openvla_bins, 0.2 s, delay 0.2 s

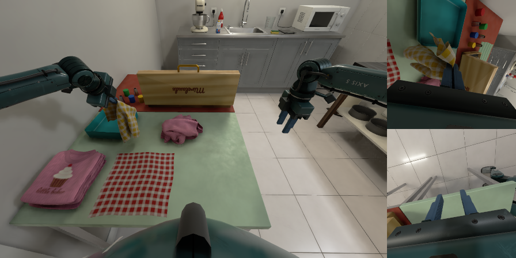R 339 -13 567, -1 74 68, -1 67 -74, 40. L -321 -116 603, -5 17 98, 10 -98 17, 2. Base. Head 0 43. Camera 1348, 0 -73 -68

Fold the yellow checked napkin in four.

128 128 128 128 128 128 92 157 132 112 115 137 144 8 128 128 128 128 128
